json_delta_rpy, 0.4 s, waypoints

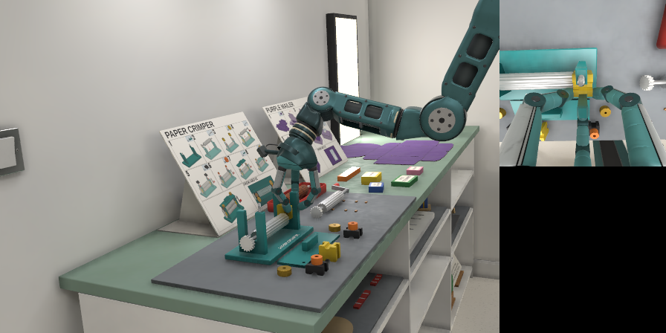R 526 -113 942, 7 -3 -100, -85 -53 -4, 23, tips 0 -23 152, 21 12 152, -10 6 148. Base. Camera 560 1089 1277, 6 -98 -19, -100 -4 -7

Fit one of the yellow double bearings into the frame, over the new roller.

{"arm": {"position": {"x": 0.2, "y": -0.2, "z": 0.1}, "rotation": {"roll": 0.0, "pitch": 0.0, "yaw": 0.5}, "grip": 0.19, "thumb": {"thumb_x": 0.0, "thumb_y": -2.9, "thumb_z": 0.2}, "index": {"index_x": 2.4, "index_y": 1.5, "index_z": 0.3}, "middle": {"middle_x": -2.6, "middle_y": 1.5, "middle_z": 0.5}}}
